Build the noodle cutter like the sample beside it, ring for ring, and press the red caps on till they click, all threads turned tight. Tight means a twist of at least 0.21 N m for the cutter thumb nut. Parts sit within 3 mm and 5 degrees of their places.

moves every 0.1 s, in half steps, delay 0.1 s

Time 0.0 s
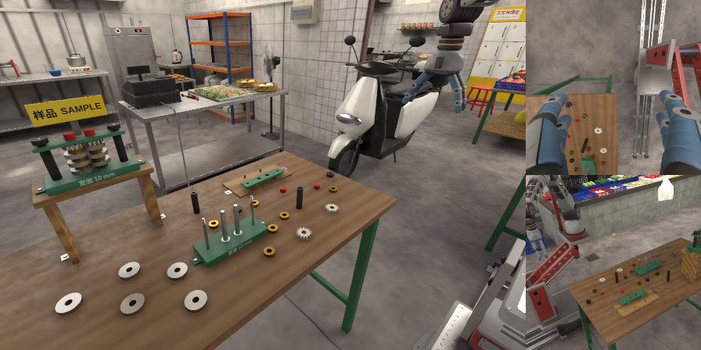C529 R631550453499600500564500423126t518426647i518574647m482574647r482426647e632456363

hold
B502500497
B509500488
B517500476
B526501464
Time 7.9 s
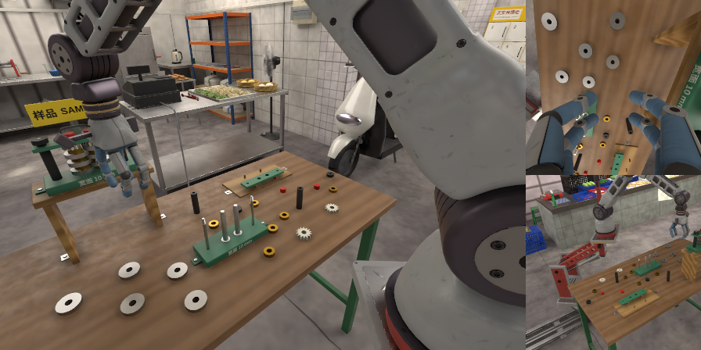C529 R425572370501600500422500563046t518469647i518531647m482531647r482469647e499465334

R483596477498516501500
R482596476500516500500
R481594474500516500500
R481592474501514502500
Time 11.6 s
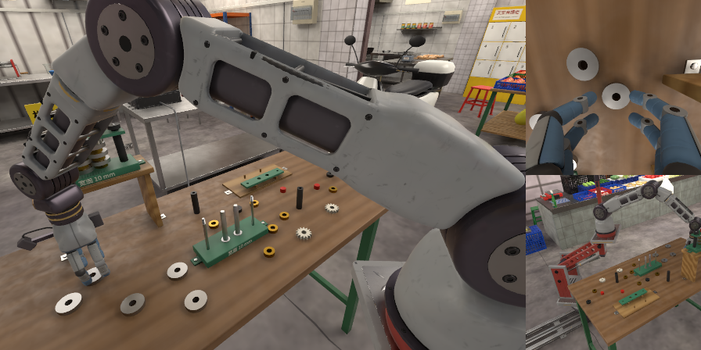C529 R397619355501600500437501578046t518469647i518531647m482531647r482469647e471502332

R493520498
R498516501
R500512500
hold
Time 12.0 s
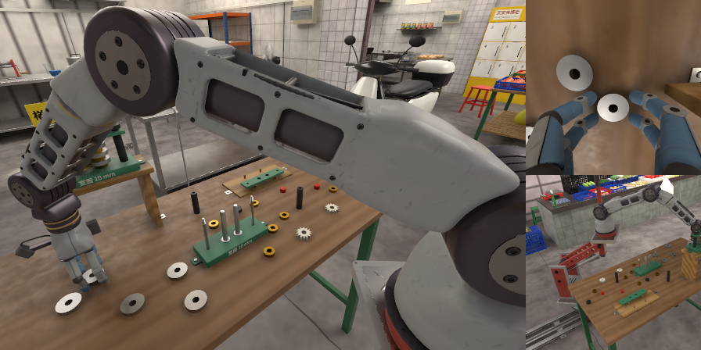C529 R395624355501600500437500578046t518469647i518531647m482531647r482469647e469507332

hold
Rt500504500i500497500m500496500r500504500
Rt500507500i500493500m500493500r500507500
Rt500510500i500490500m500490500r500510500
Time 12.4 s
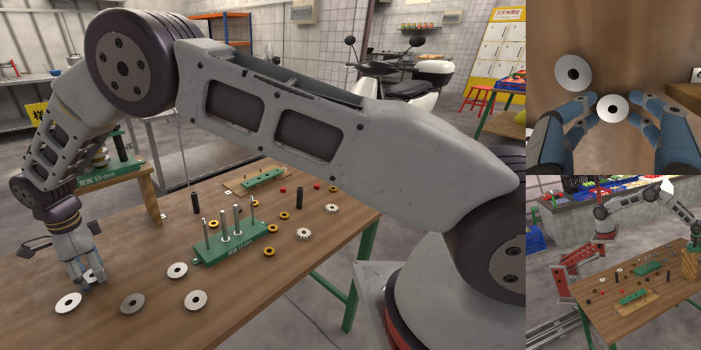C529 R395624355501600500437500578042t518471647i518529646m482529647r482471647e469507332

Rt500505500i500495500m500495500r500505500
Ri500495500m500500499r500499500
Rt500505498i500495498m500493498r500506498
Rt500512496i500485495m500483495r500516495
Rt500518493i500477491m500475491r500525490
R503494500t500518493i500476491m500474490r500526490
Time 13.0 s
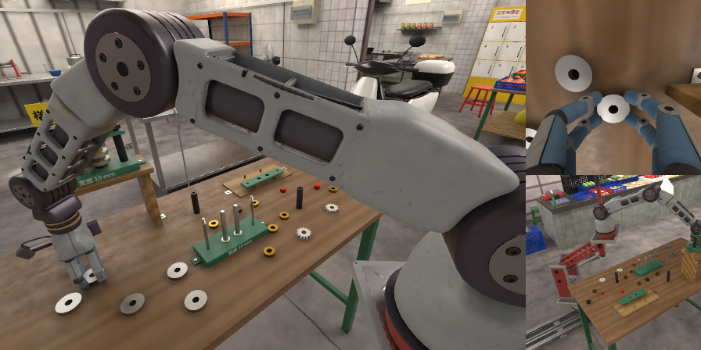C529 R395624355501600500437500578029t519478646i518522646m482524646r482476646e469507332

R506482501
R516460505t499515494
R535438514
R554426520
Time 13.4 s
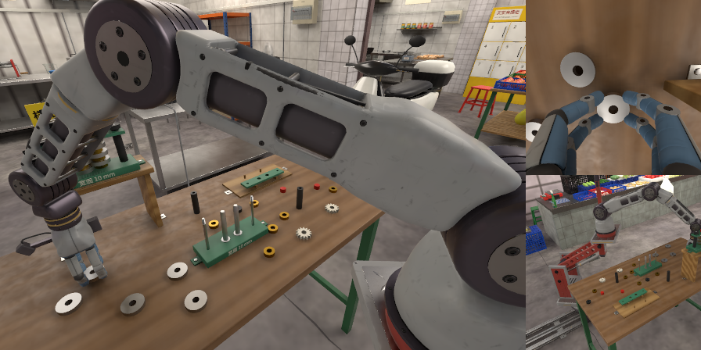C529 R397620355501600500437500578025t519480646i518521646m482523646r482477646e470503332

R571428525
R579436526
R585440527
R589446529
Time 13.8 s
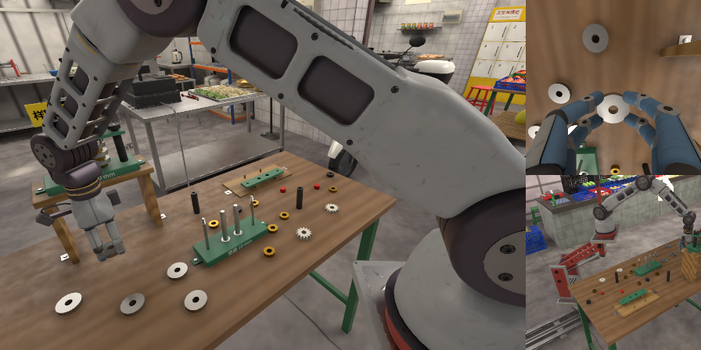C529 R411605361500600500437500578025t519480646i518521646m482523646r482477646e481485334

R590452531
R591456530
R593460531
R595464532
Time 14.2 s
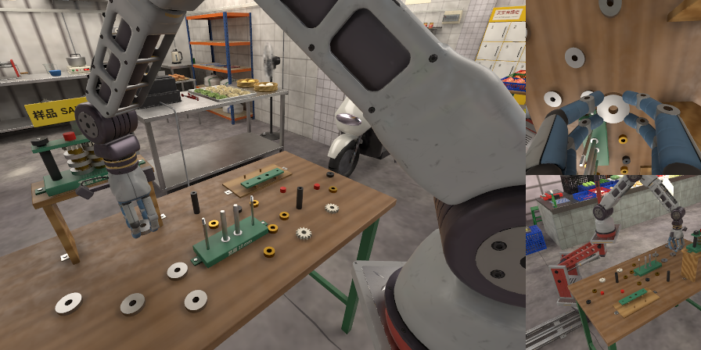C529 R431594367500600500437500578025t519480646i518521646m482523646r482477646e495470336

R596468533
R598474532
R598482532
R593492531
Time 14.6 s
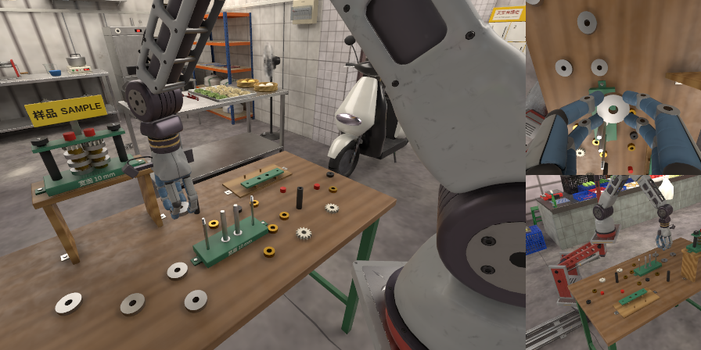C529 R452588374500600500437500578025t519480646i518521646m482523646r482477646e509459338

R584504530
R564512523
R538514512
R518512504
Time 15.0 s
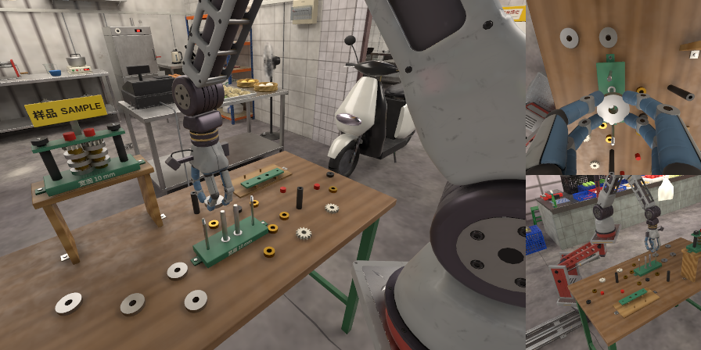C529 R470588380500600500437500578025t519480646i518521646m482523646r482477646e518455340

R507508502
hold
Rt499515495i501478491m501474490r501524491
R500498500
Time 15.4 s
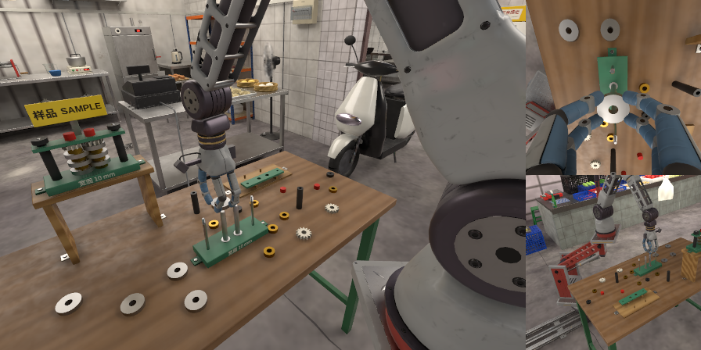C529 R472590381501600500437500578025t519480646i518521646m482523646r482477646e519455342

hold
Ri501478491m501475490r501525491
Ri501477491m501475490r501525491
Ri501478491m501475490r501525491
R500508500i501478491m501475490r501525491
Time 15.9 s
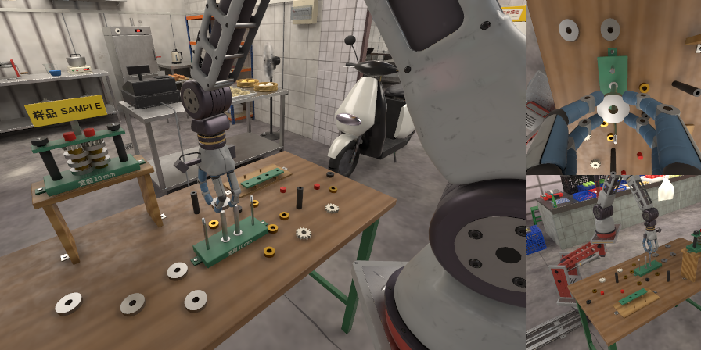C529 R472590381501600500437500578025t519480646i518521646m482523646r482477646e519455341

R501524502i501478491m501475490r501525491
R501530502i501478491m501475490r501525490
R501524502t498515494i502478491m502475490r502525490
R500518500i502478491m502475490r502525490
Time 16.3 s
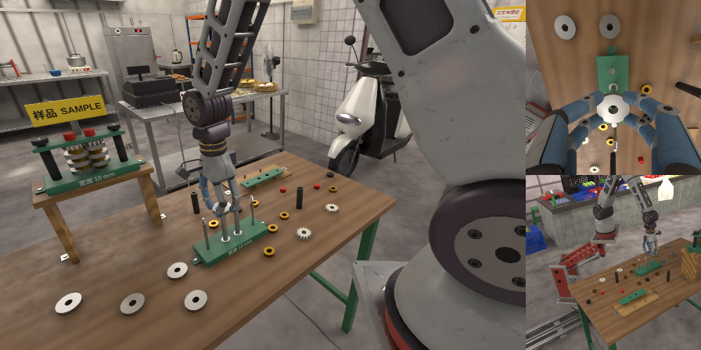C529 R472595381501600500437500578025t519480646i518521646m482523646r482477646e517457343

R500520500i502478491m502475490r502525490
R500532500i502478491m502475490r502525490
R500546500i502478491m502475490r502525490
R500554500i502478491m502475490r502525490
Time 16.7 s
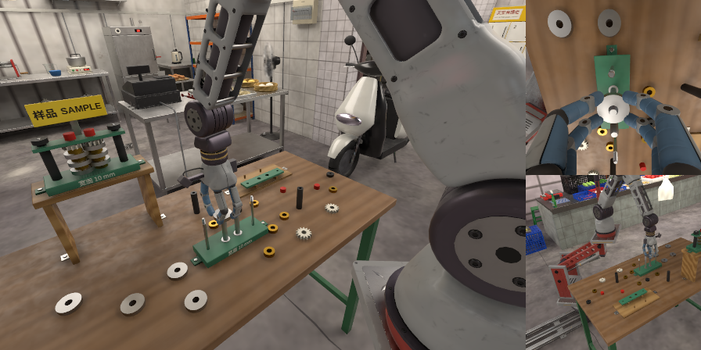C529 R472601381501600500437500578025t519480646i518521646m482523646r482477646e514460346

R500556500i502478491m502475490r502525490
R500556500i502478491m502475490r502525490
R499558498i502478491m502475490r502525490
R499546498i502478491m502475490r502525490
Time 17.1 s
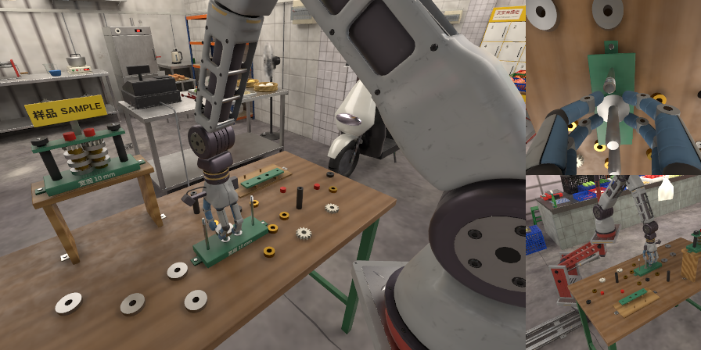C529 R472613382501600500437500578025t519480646i518521646m482523646r482477646e508467351

R500526500i502478491m502475490r502525490
R500510500i502478491m502475490r502525490
Ri502478491m502475490r502525490
Ri502478491m502475490r502525490
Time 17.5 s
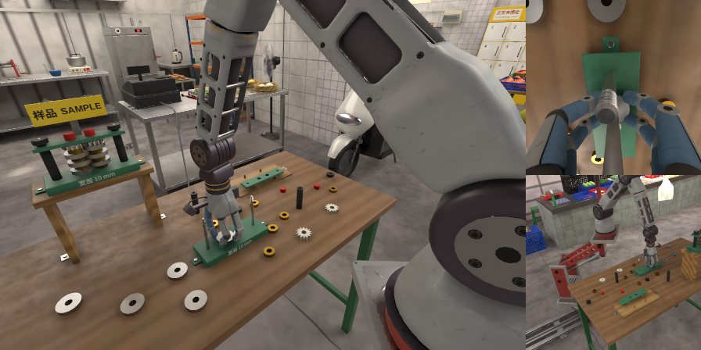C529 R472619382501600500437500578025t519480646i518521646m482523646r482477646e504472354

Ri502478491m502475490r502525490
Ri502478491m502475490r502525490
Rt499508497i501488496m501487496r501513496
Rt500499500i500499500m500499500r500501500
Ri500501500m500501500r500499500
hold
Rt500500499i500500499
Rt500499500i500501500m500501500r500500499
Rt500495500i500505500m500504500r500496500
Rt499493501i500506501m500505500r500495500
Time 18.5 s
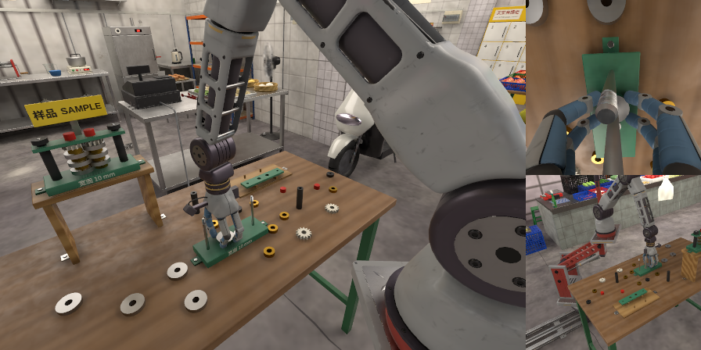C529 R472618381501600500437500578031t519477646i518523646m482526647r482474646e504472354

Rt499494500r500495500
Rt500498500m500501500r500499500
R500492500m500499500
R500480500
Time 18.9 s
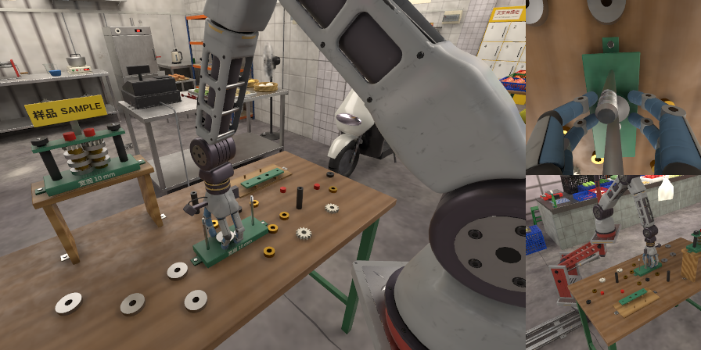C529 R472618381501600500437500578042t519471646i518529647m482530647r482470646e504472354

R500456500r500501500
R500430500
R500412500
R500410500
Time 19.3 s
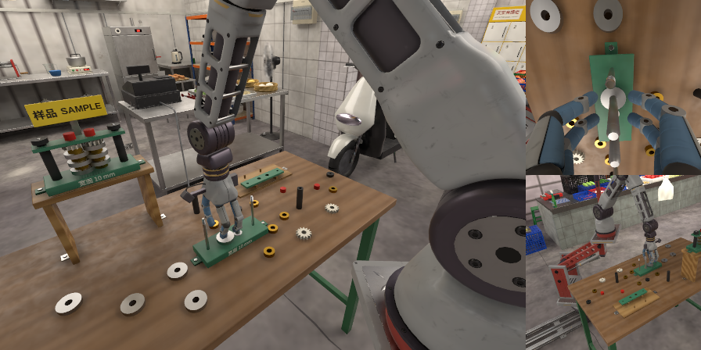C529 R472607381501600501437500578042t519471646i518529647m482529647r482471646e509466350

R512422509
R529446523
R551470539
R571488552
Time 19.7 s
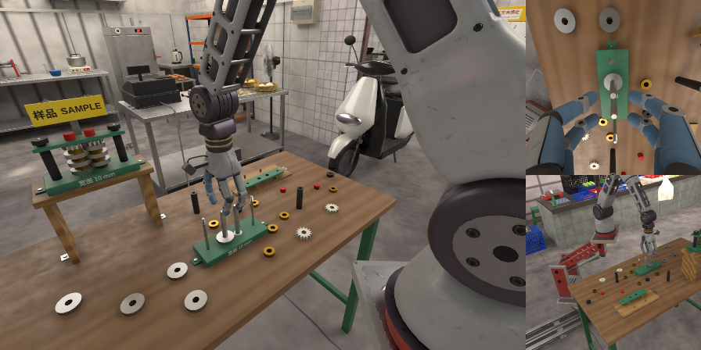C529 R476592385500600500437500578042t519471646i518529647m482529647r482471646e519456344

R579498561
R583502563
R585508562499498498500
R585512562
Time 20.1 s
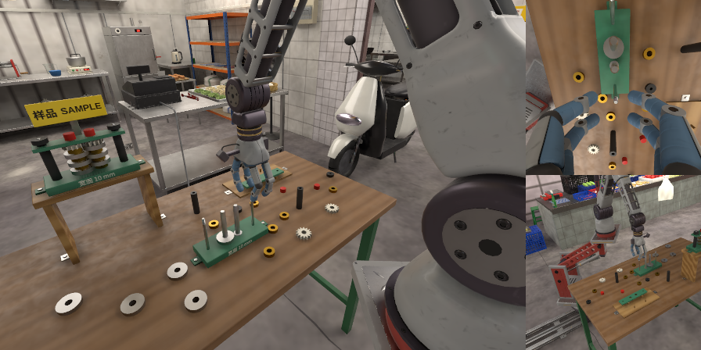C529 R494591398500600500437500578042t519471646i518529647m482529647r482471646e528455350

R582514561
R582516561
R582520561
R582522561
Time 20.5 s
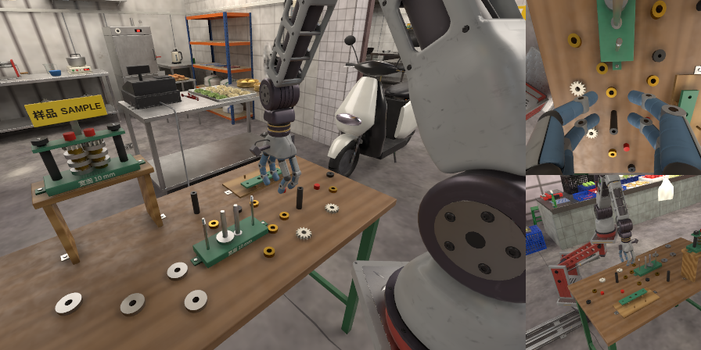C529 R512595411500600499436501577042t519471646i518529647m482529647r482471646e536457358

R582524561
R581524562
R581526560
R579530561
